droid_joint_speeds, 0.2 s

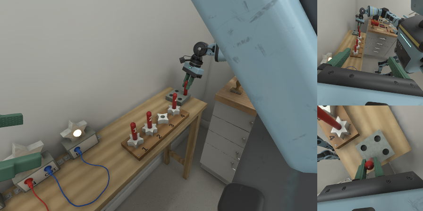R joints 128 68 -107 79 -66 72 -60, 553 -457 86, 14 33 -93, 92 -40 0, 20. L joints 98 46 -25 83 -50 101 -44, 494 250 370, -16 -90 -40, -99 17 1, 110. Torso joints 389. Base. Camera 218 255 566, 47 -63 -62, -81 -59 -1

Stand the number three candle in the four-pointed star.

[0.05, 0.01, 0.03, 0.01, -0.01, 0.06, 0.03, 0.88, 0.00, 0.00, 0.00, 0.00, 0.00, 0.00, 0.00, 0.00, 0.000, 0.000, 0.000, 0.00]
